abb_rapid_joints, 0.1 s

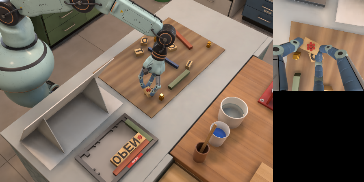R joints 70 62 49 -14 78 -131, 121 -629 77, -39 5 -92, 40 91 -12, 30, tips 0 -47 147, 8 6 148, -9 6 147. Torso joints 279. Base. Camera -575 -1094 1116, 49 37 -79, 61 -79 1
MoveAbsJ [69.6,61.8,49.1,-13.8,77.7,-130.9], vmax, fine, tool0;
g_MoveTo 29.9;
Set_thumb [0.0,-46.9,147.3];
Set_index [8.3,6.4,148.0];
Set_middle [-9.5,6.4,146.8];
Set_torso [279.4];
Set_base [0.0,0.0,0.0];

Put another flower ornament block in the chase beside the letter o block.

MoveAbsJ [73.6,61.2,51.6,-16.3,72.0,-136.6], vmax, fine, tool0;
g_MoveTo 15.3;
Set_thumb [0.0,-35.6,145.8];
Set_index [9.3,-0.3,147.0];
Set_middle [-10.0,-0.1,145.6];
